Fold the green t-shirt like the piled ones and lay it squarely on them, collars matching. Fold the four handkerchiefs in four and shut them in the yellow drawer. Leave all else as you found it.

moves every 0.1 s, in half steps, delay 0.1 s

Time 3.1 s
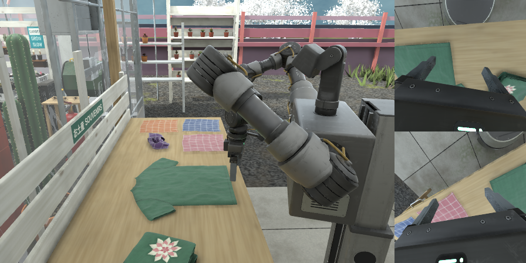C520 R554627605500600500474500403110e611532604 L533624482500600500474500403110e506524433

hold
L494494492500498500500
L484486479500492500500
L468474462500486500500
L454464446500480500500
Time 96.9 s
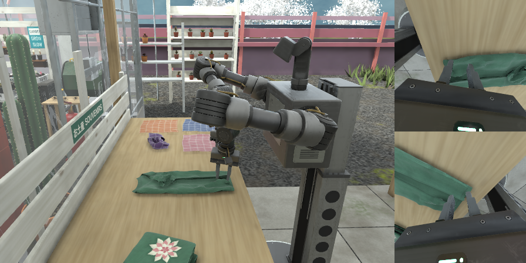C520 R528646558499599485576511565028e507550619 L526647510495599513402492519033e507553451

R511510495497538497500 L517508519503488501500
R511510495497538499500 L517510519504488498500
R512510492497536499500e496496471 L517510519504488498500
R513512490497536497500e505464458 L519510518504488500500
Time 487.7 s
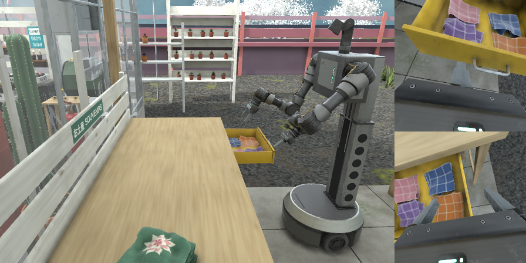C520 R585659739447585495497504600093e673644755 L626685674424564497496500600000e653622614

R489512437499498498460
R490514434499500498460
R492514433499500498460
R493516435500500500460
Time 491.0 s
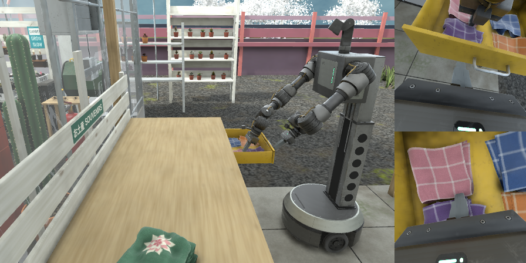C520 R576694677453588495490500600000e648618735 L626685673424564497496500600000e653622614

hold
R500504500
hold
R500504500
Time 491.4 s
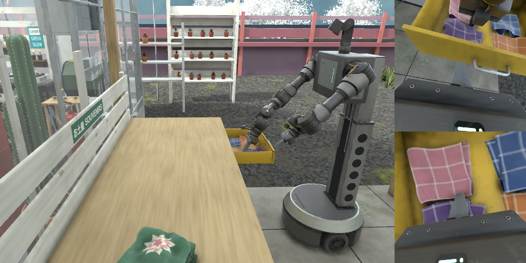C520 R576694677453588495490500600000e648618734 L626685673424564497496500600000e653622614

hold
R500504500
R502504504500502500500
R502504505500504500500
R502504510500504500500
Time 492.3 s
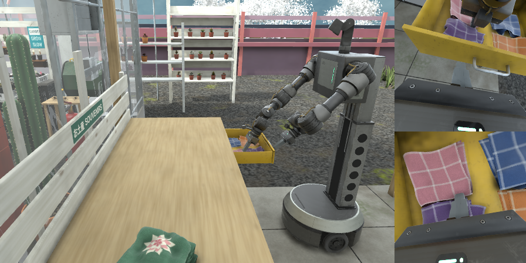C520 R577694680452588498496500600000e649620737 L626685674424564497496500600000e653622614

R505504515500508500500
R505504515501508497500
R503504516501508497500
R504504514500508500500
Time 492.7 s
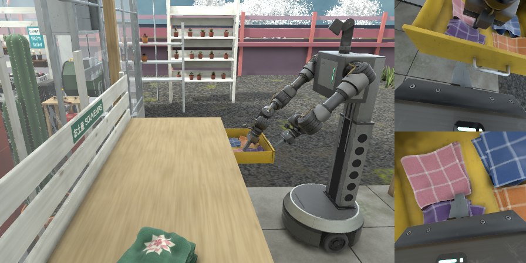C520 R577694682453588500501500600000e649621738 L626685673424564497496500600000e653622614

R504504514500508500500
R503504512
R501504508502504499500
R502504505
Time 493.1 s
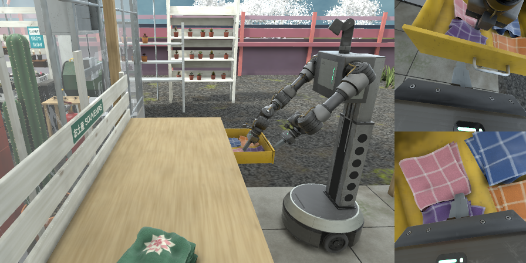C520 R578694684452588502505500600000e650622740 L626685673424564497496500600000e653622614

hold
hold
R502490504499500498500
R502472504
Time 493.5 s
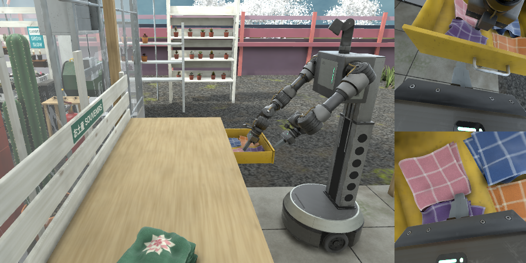C520 R578694684453588503506500600000e650623740 L626685673424564497496500600000e653622614

R502450505499498498500
R506436508499498498510
R505434515500496500500
R504436524499494503521
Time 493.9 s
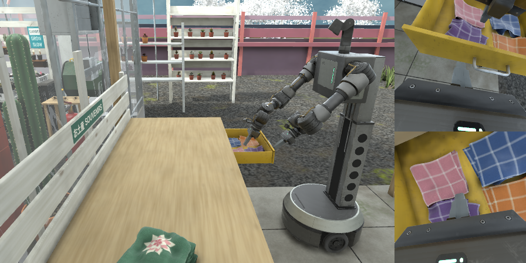C520 R579682686453588501504501600000e650624746 L626685673424564497496500600000e653622614

R506444537499494503500
R509452549497496503517
R509458555497496503500
R509462559497496503510
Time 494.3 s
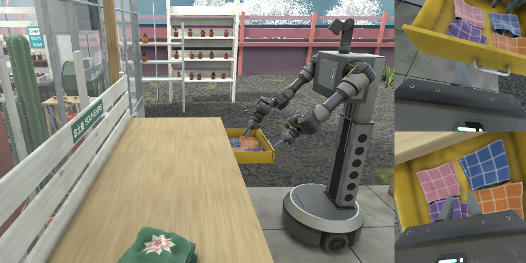C520 R580671695451587498500503600031e653629755 L626685673424564497496500600000e653622614

R510464561499496503500
R510466561499496503515
R511470563499498503500
R512474565499498503518
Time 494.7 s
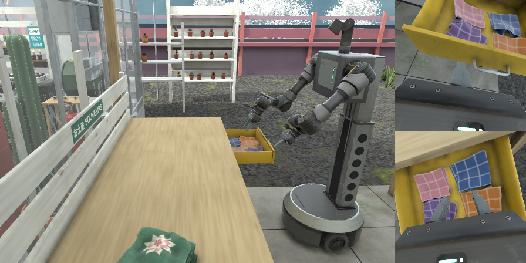C520 R582664708449586495497504600057e660636759 L626685673424564497496500600000e653622614

R512478565
R512480567501500502518
R512480567e543524479
R513482569503502501516e541522473
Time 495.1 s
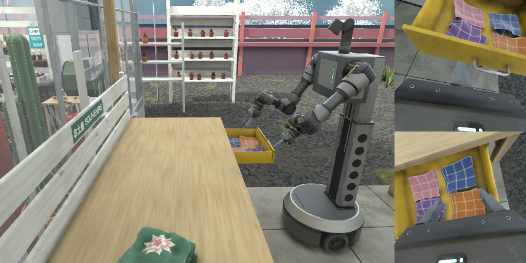C520 R585660722448585495497504600088e669641756 L626685673424564497496500600000e652622614

R512484567e535516467
R512488565500500500508e528510465
R511492554e520506471
R507494541e512502482
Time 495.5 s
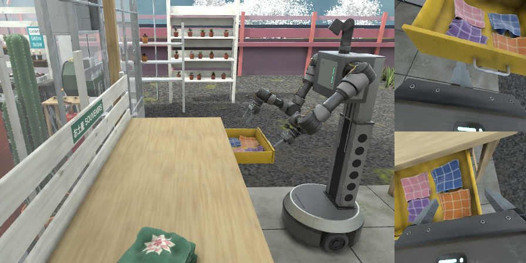C520 R587657736448585495497504600110e676644749 L626685673424564497496500600000e652622614

R504498523e503502492
Re500502500
hold
hold
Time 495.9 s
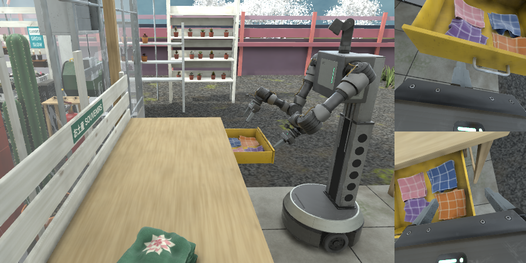C520 R588657739448585495497504600110e677644748 L626685673424564497496500600000e652622614

hold
R500502489500500500460 L502488499501500497500
R501504478499500498460 L502472499501500493500
R503510462498500495460 L503456497501500487500
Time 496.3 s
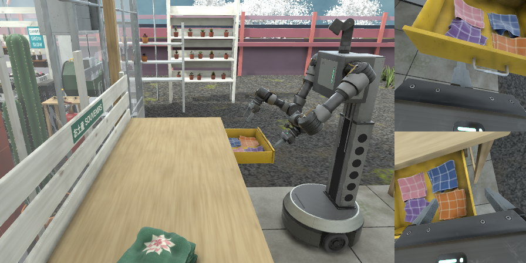C520 R588658737448586495497504600106e676644749 L626682674425566498496499600000e656624611

R502514451497500493460 L503444492500502485500
R502520442497500493460 L500444485502502484500
R504524439497500493460 L496450482501502482500
R504526439498500490460 L486464478502502479500
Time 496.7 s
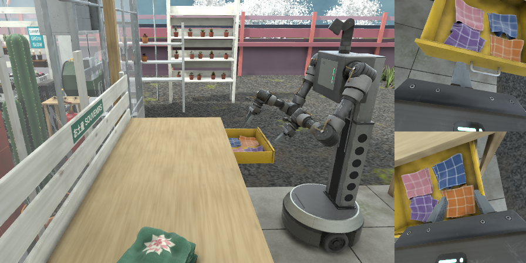C520 R588662725453588493497506600049e674643749 L626672671434575499497499600000e681641605

R502526442497498488460 L473478473502502479500
R502526446497498488466 L456486471504502479500
R501524453496498491500 L448492471504502480500
R502522460496500491500 L445494474503502483500
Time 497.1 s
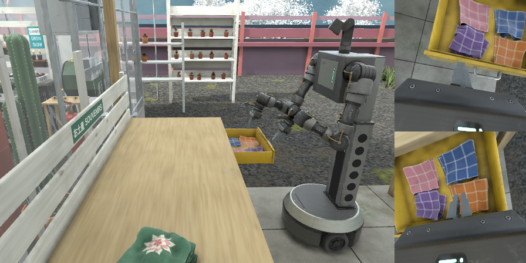C520 R589667714460591491497508600000e671641748 L618669665447585502498497600000e702652628

R503522462496500491500 L442494478502502484500
R502524460499498492500 L440496483503502483500
R501526458499498492500 L439502486504500480500
R502526460499500492500 L439508492504500480500e434476529
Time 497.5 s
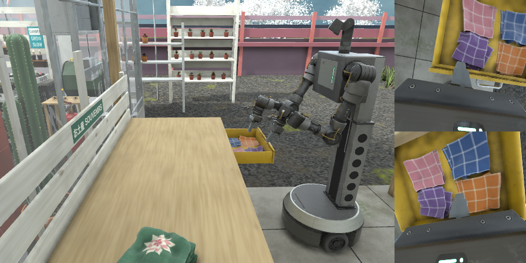C520 R589672706466593490497510599000e667639747 L607669660459591505499495600000e695650647

R503526462497500493500 L438514495503500483500
R502524464498500495500 L442522493504500485500
R502524466499498494500 L443526495504500485500
R501526469499498494500 L448532497504500480500
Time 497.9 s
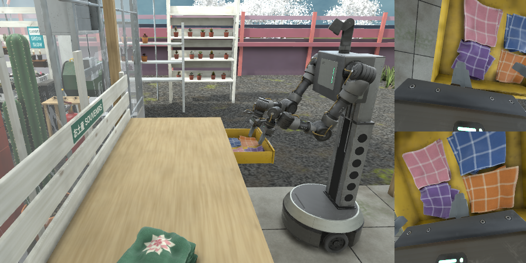C520 R590677698471595489497511599000e664636746 L595674659471595508498491600000e681644647

R501530469497498493500 L453536499504500480500
R503540472498500495500 L465546500503500483500
R502544475500500496500 L478554499501500488500
R502540486 L488548499500500491500
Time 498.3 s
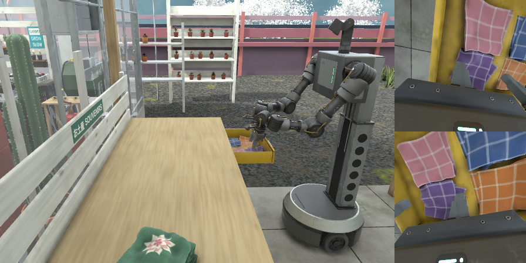C520 R590685693475596488497512599000e661634745 L587683659483598510497490599000e670639643

R501530493499500498500 L496536500
R499516498 L498518501501500497500
R500504500
hold
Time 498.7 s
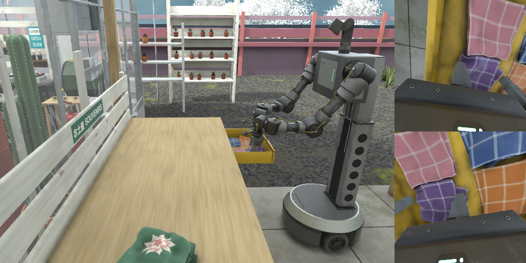C520 R590689692475596488498512599000e660633746 L586688658486598510497489599000e668638641

hold
hold
R504510500499498498500 L501512502
R509518500 L502524504498502501500
R509522500 L502528504
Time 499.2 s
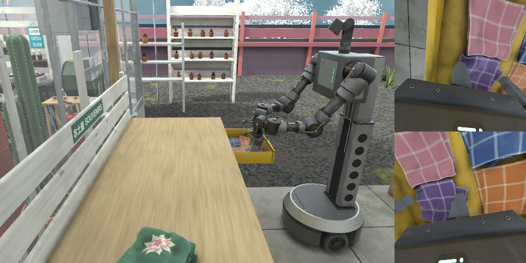C520 R591690692476596487497512599000e660633746 L586690659486598510497489599000e668638640

R504520500 L501524502
R503516501 L501518502
R501510502 L500512500
hold
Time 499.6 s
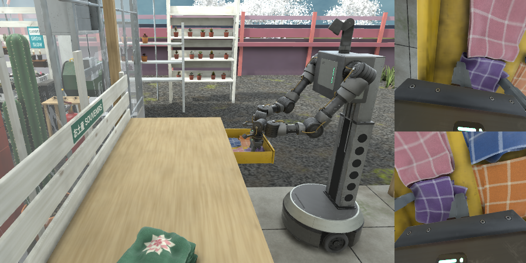C520 R591694692476596487497512599000e660634747 L586695659486599510498490599000e668638639

hold
hold
R501502497
L500500500502498499500
R499502498 L500502500
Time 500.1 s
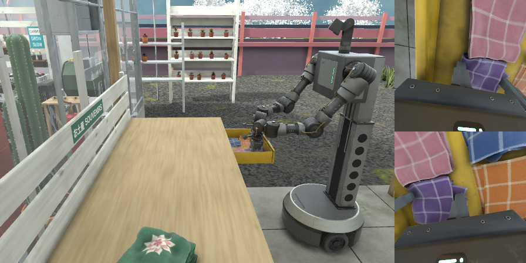C520 R592695692476596487497512599000e660634747 L586695659486598510498490599000e668638639

R500504500
hold
R500504500 L500502500
hold
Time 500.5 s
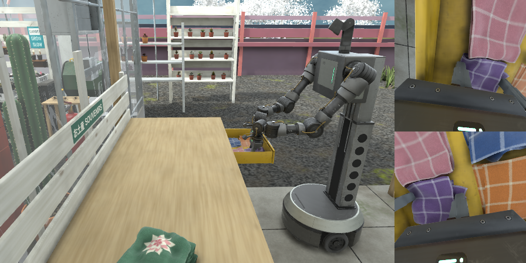C520 R591695691476596487497512599000e660634747 L586695659486598510497489599000e668638639

L498502501
R500502500500498500500
R497502499 L498502501
R494502501500496500500 L500502500
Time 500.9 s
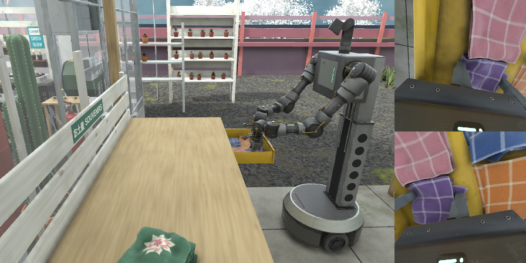C520 R591695691476596487496512599000e660633747 L586695659486598510497489599000e668638639

R493502499500494500500
R491502500500492500500
R490502498500492500500
R488500499500492500500
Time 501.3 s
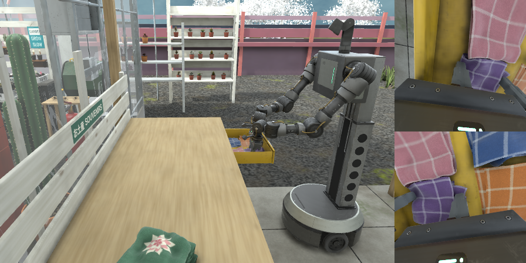C520 R590695691477596486491512599000e658632747 L586695659486598510497489599000e668638639

R488500499500492500500
R488500499500492500500 L500504500
R488500499500490500500 L500502500
R488500497500490500500
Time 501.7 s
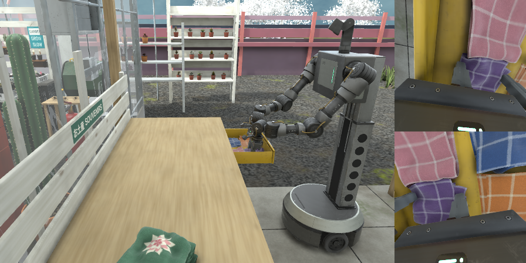C520 R587695691478596485485512598000e655629746 L586695659486598510497489599000e668638639

R488502497500490500500
R490502498500492500500
R490502498498494501500
R492502497498494501500
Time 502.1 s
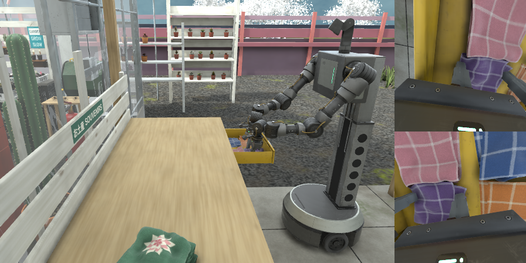C520 R585695690479596483479512597000e652627746 L586695659486598510497489599000e668638639

R493502499500494500500
hold
hold
L500500500
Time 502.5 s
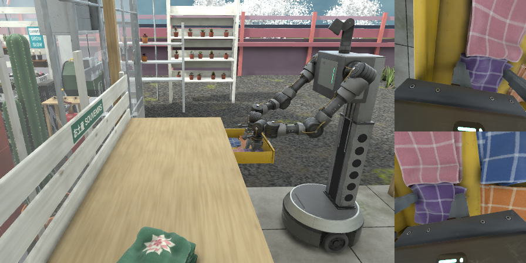C520 R584695690479596483476512596000e651626745 L586695659486598510497489599000e668638639

R498502501
hold
R498500501 L500498500
R499490503 L499488498
R498476505 L499472498
R500460509501502502500 L502454499499500503500
R499452513500506504500 L504440500496500506500
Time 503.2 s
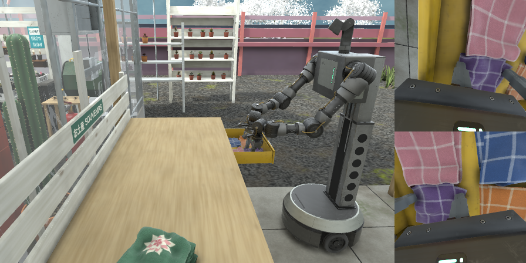C520 R584692691479596483476512596000e651626746 L586692659486598510497489599000e668638640

R501448522501508506500 L508434503497500508500
R504448529501510506500 L512436503498500510500
R504450533501512508500 L520446506497498512500
R502452539501512513500 L529454507494498516500
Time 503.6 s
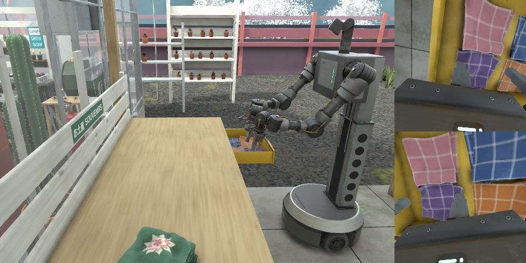C520 R584681696474595484482511598000e655630749 L588679659479597508497491600000e673640645

R502456543501512513500 L540462511493500518500
R503462547501512513500e531528510 L551470512496500520500
R502466549503512512500e530526508 L557476514495500518500
R503468551503510512500 L559480513495500518500
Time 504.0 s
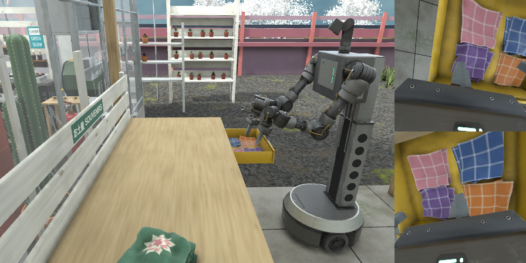C520 R585672705464592488490509599000e661636751 L597671661466594504497495600000e685647646

R501470550501510513500 L557484514495500518500
R500472555501510513516 L559490513495500518500
R501474556502508510500 L558496516496500520500
R501476556503504507532 L556502519498500521500e526506392
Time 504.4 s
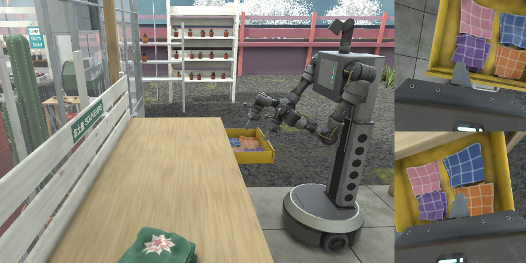C520 R585666716455589492496507600006e666639754 L609668665454589500498499600000e696651635

R499480557502502505500 L557508520498500521500e498492369
R499482557502500505524 L554510522500500520500e461472369
R498484560504500505500 L549516522501500522500e424450383
R499484562505500506529e521510502 L540520521501500522500e392432410
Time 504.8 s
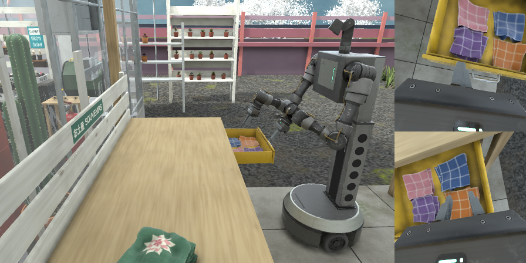C520 R585662728451587494497506600051e670641752 L621669669441581499498500600000e689645609

R500488564e521512502 L527530516500500520500
R501490565502500504534e518510496 L512538512499498518500
R499492562 L502550510498498516500
R500494559499502503522 L497558508498500516500
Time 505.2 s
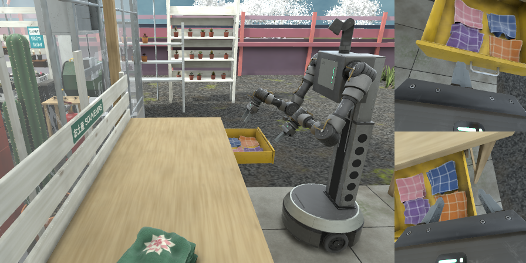C520 R585659741449586495496504600095e673643751 L627675673429571498497500600000e663629604

R498494545499502503500 L495552502499500513500
R500498530501500502500 L495538498500500509500
R500498515 L497522499
hold
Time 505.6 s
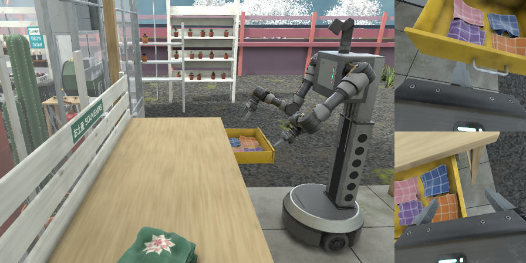C520 R584659749447585495496504600110e674643750 L626685673423564498498500600000e650619614

hold
hold
L500500500
L498500501499500503500
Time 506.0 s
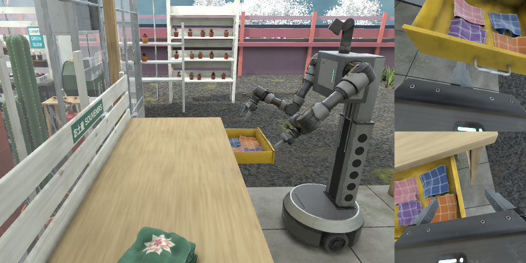C520 R584658749447585495497504600110e673643750 L626685673424565498497500600000e650619613

L489502500500498504500
L483504501499498507500
L480504500499500507500
L482504499499500507500
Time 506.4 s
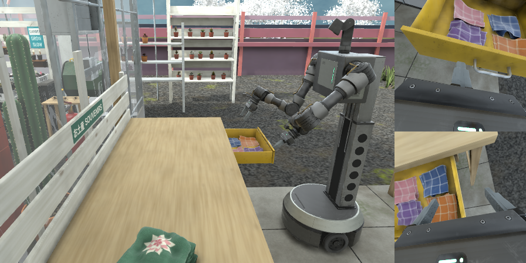C520 R584658749447585495497504600110e673643750 L624686673421562497496500600000e647617617

L482504499501500506500
L487504499500500504500
L487500499
L488500499
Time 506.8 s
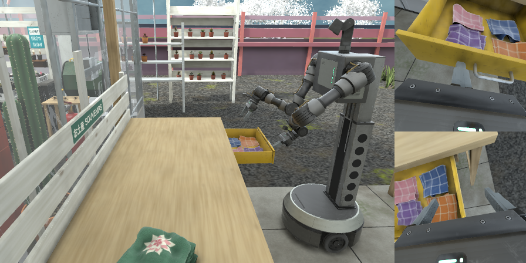C520 R584658749447585495497504600110e673643750 L620687673419558497497500600000e644613621

L488500499
L487500501
L485500500
L476500500
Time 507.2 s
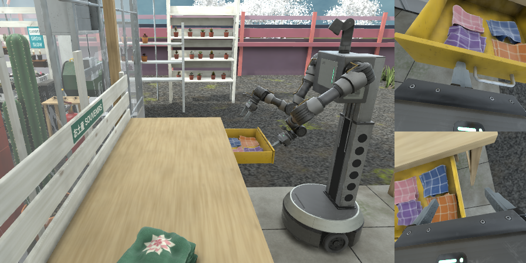C520 R585658749447585495497504600110e673643750 L619687673419559497497500600000e643611622

L467500499
L462500499
L460498498
L456498500
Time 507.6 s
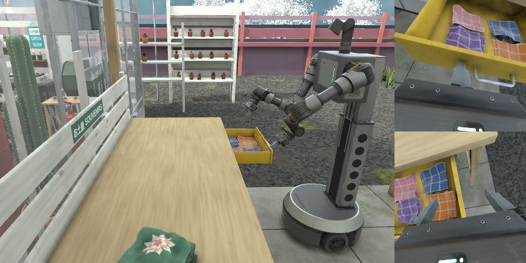C520 R585658749447585495497504600110e674643750 L614687673419559497497500600000e639606625

L451498498
L449498499
L445498499
L443498499
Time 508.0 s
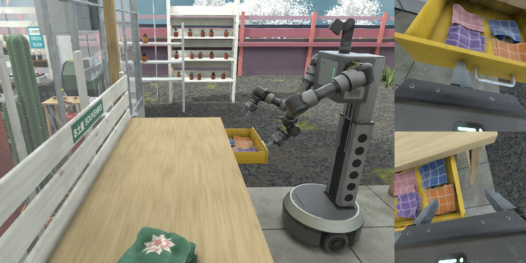C520 R585658749447585495497504600110e673643750 L606687673420559497497500600000e634598631

L442498498
L440496498
L440496498e493478508
L440496498e493484494
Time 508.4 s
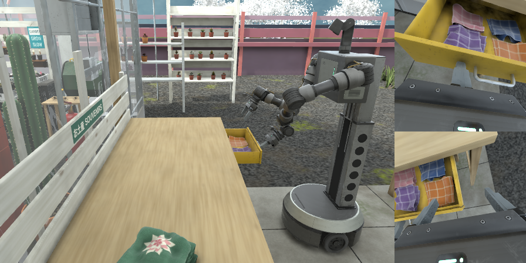C520 R585658749447585495497504600110e673643750 L597687672420560497497501600000e632591635

L440496498e496490491
L439496496e498494490
L439496496e500498489
L441496496e501502488
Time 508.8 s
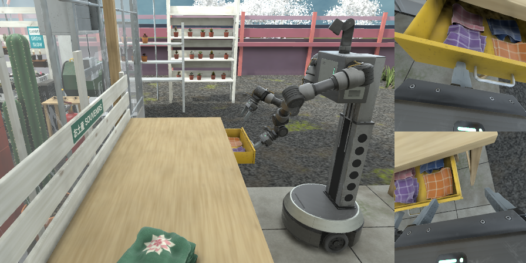C520 R585658749447585495497504600110e673643749 L586687672420560497497500600000e631590633

L441496496e501504488
L441496496e502508490
L439496496e504510489
L441496496e505512491
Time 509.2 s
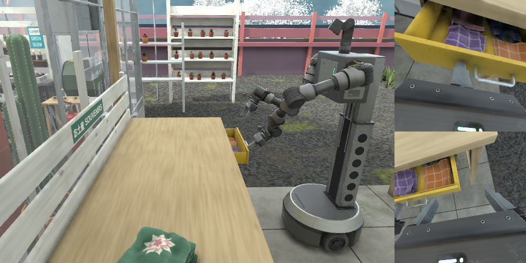C520 R585658749447585495497504600110e673643749 L577687672420560497497500600000e632592631

L442496498e506514493
L444496497e506516495
L446496496e507518497
L448496497e508518499
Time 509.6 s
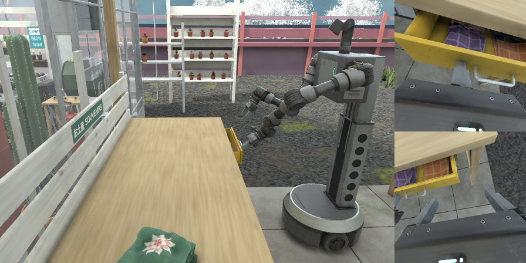C520 R585658749447585495497504600110e673643749 L567687672420560497497500600000e633595629

L452496495e508518503
L457496497e507512506
L461496496e504510509
L463496497e504510509
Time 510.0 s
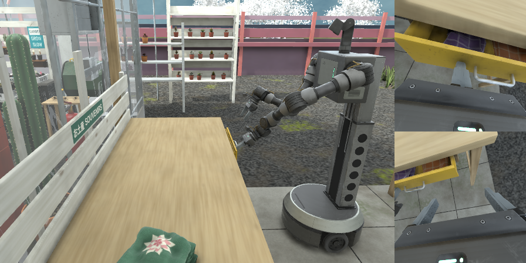C520 R585658749447585495497504600110e673643750 L560687671420560497497500600000e634598630

L466496498e506512508
L470496496
L474496496
L479496496
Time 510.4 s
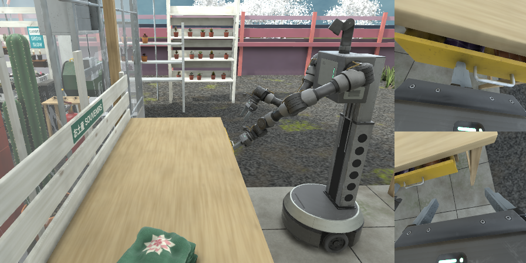C520 R585658749447585495497504600110e673643749 L555687671420560497497500600000e635600632

hold
hold
hold
L488496497
L483496497
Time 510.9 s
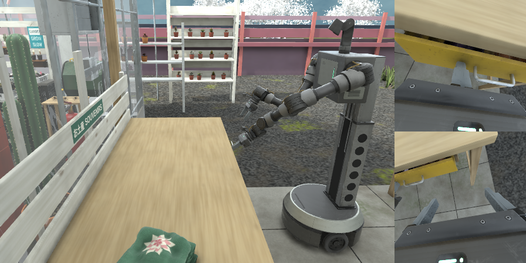C520 R585658749447585495497504600110e673643749 L554687671420560497497500600000e635600632

L480496496
L479496496
L480496496
L481496497
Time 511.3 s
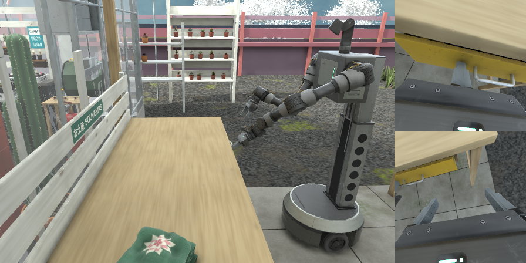C520 R585658749447585495497504600110e673643749 L552687671420560497497500600000e636600633

L481496497
L479496496
L480496496
L481496497
